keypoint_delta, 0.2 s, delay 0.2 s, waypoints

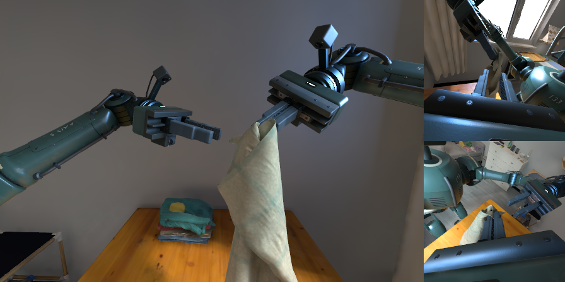R 76 30 271, -80 49 -34, -58 -50 64, 2. L -3 41 295, 88 21 -42, -43 0 -90, 26. Base. Head 0 10. Camera 1264, 0 18 98, 100 0 0

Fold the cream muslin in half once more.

R500500500503502497497498503 L527502489500500500500500500 B500500500
